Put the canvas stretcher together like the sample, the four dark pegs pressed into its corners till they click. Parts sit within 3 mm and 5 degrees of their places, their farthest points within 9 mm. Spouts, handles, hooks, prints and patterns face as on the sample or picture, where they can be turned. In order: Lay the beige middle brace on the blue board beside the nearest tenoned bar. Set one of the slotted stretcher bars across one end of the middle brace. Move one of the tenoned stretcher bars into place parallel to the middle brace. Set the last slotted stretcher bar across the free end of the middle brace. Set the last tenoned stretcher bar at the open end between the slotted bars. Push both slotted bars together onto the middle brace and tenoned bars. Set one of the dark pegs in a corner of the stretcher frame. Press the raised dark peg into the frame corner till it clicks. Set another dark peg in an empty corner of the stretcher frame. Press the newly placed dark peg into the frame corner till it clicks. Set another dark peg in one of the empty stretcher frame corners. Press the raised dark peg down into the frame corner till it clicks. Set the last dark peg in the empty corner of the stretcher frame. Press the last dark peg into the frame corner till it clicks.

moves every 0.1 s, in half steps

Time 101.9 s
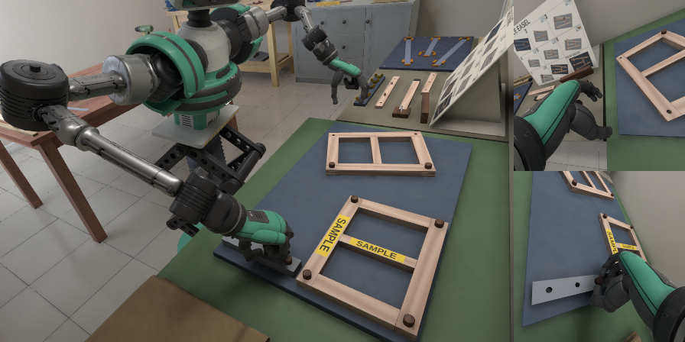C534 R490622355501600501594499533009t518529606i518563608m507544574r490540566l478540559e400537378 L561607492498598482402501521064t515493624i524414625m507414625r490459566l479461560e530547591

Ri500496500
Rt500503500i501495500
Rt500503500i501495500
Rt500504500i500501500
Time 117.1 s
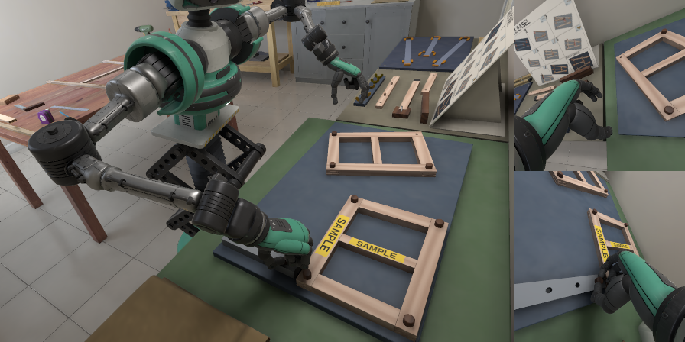C534 R498622348501600500595499531003t518533606i519559608m506544569r491540561l479540555e402564375 L561607492498598482402501521064t515493624i524414625m507414625r490459566l479461560e530547591

Rm500500497r500500497l500500498e502530504
R498498499e498534508
Rm500500497r499501497l500500498e500534507
R497500498e504542509
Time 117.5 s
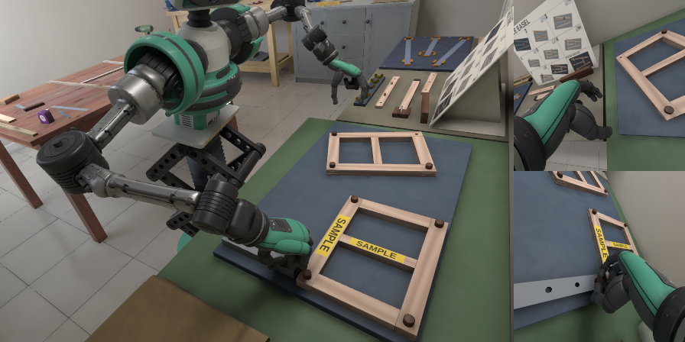C534 R498622348501600500595499532003t518533606i520559608m506544566r490540558l479540553e402570376 L561607492498598482402501521064t515493624i524414625m507414625r490459566l479461560e530547591

Re505548512
Rt500505498i500491496m500501498r500501499l500501499e509550512
Re512552514
R497494498e513546513
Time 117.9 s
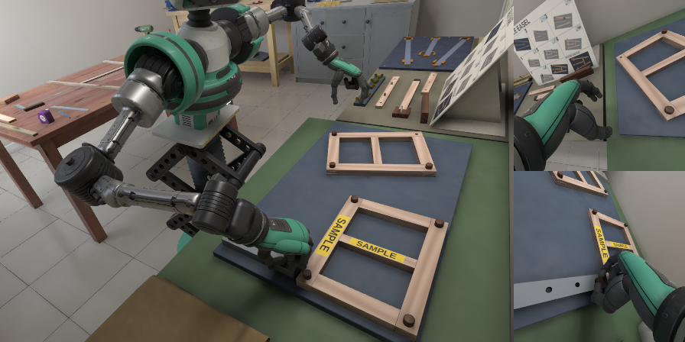C534 R498622348502600500595498532004t518533606i518559609m506545563r490541557l478541551e404581379 L561607493498598482402501521064t515493624i524414625m507414625r490459566l479461560e530547591

R497486498r500502499l500501499e509528508
R497474498e506510501
R498460499
R499454502
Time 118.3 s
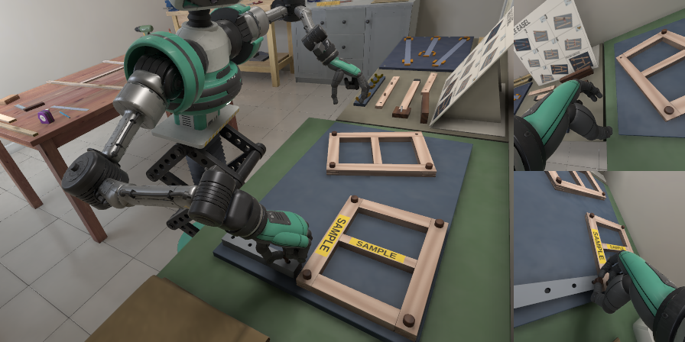C534 R498616348501600500595499532004t518533607i518558609m506545563r490543556l478542551e406584379 L561607492498598482402501521064t515493624i524414625m507414625r490459566l479461560e530547591

R504456505
R519466518
R546478544
R568488566
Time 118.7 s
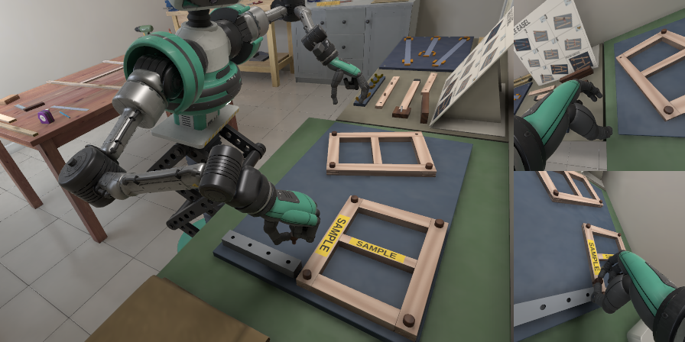C534 R502610352501600500595499532004t518533607i518558609m506545563r490543556l478542551e407580377 L561607492498598482402501521064t515493624i524414625m507414625r490459566l479461560e530547591

R577494578500502500500
R581498580
R581500580
R582502578
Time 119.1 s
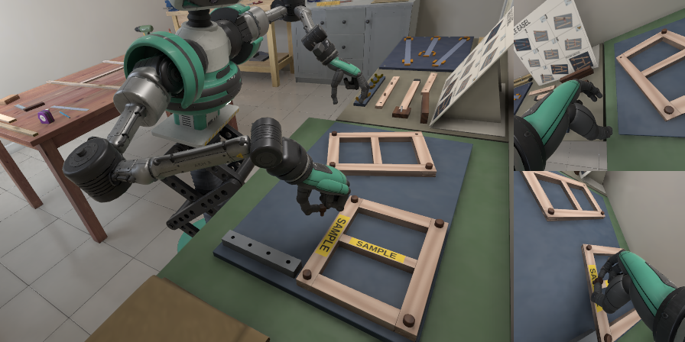C534 R520610371500600500595500531004t518533607i518558609m506545563r490543556l478542550e415574373 L561607492498598482402502521064t515493624i524414625m507414625r490459566l479461560e530547591

R585502580
R586500583
R586498583
R584498582501502498500
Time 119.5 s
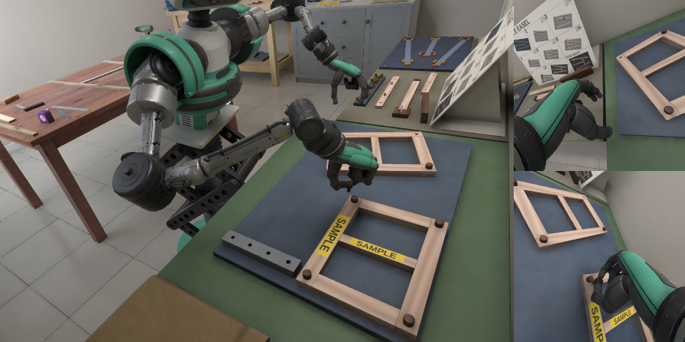C534 R538609388500600500595500532004t518533607i518558609m506545563r490543556l478542550e433585374 L561607492498598482402501521064t515493624i524414625m507414625r490459566l479461560e530547591

R584500582
R582500581
R582500581
R582500581i502491494
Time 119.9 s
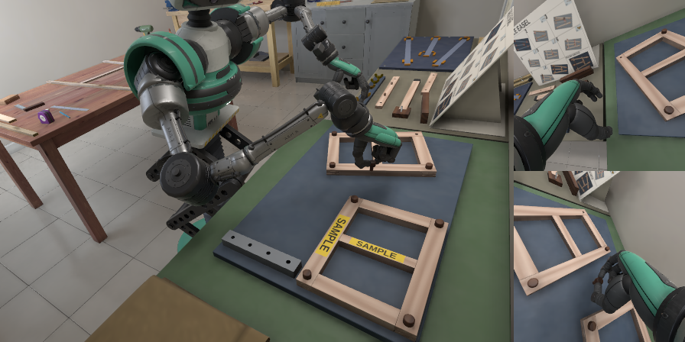C534 R555609405500600500595500531004t518533607i518558609m506545563r490543556l478542550e453591381 L561607492498598482402501521064t515493624i524414625m507414625r490459566l479461560e530547591

R582500581
R582500581
R582500581
R583500579
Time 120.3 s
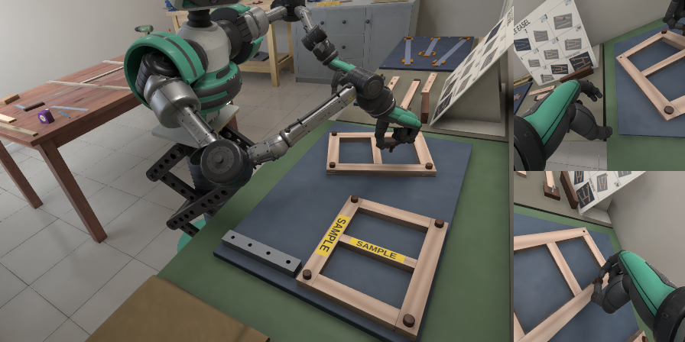C534 R572609422500600500595500531004t518533607i518558608m506545563r490543556l478542550e471591391 L561607492498598482402501521064t515493624i524414625m507414625r490459566l479461560e530547591

R583500579
R583500579
R583500579e574462564
R583504577e567456567
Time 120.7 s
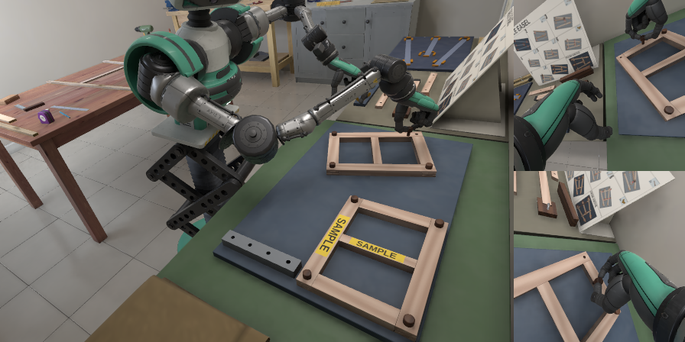C534 R589609439500600500595500532004t518533607i518558608m506545563r490543556l478542550e488586405 L561607492498598482402501521064t515493624i524414625m507414625r490459566l479461560e530547591

R575512570e560462572
R558524555500502500500
R533534531
R511534509
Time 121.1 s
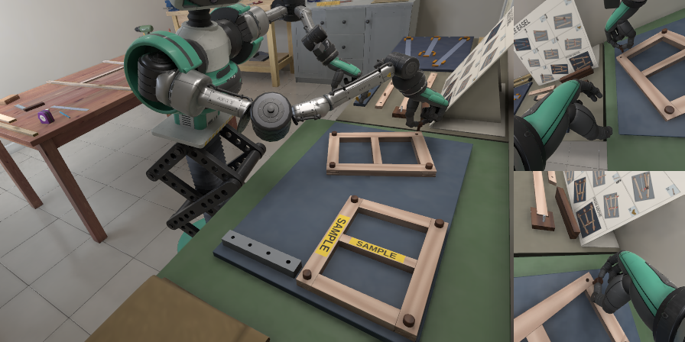C534 R599614450499600499595501531004t518533607i518558608m506545563r490543556l478542550e497580418 L561607493498598482402501521064t515493624i524414625m507414625r490459566l479461560e530547591

hold
R499506497
hold
R500500500
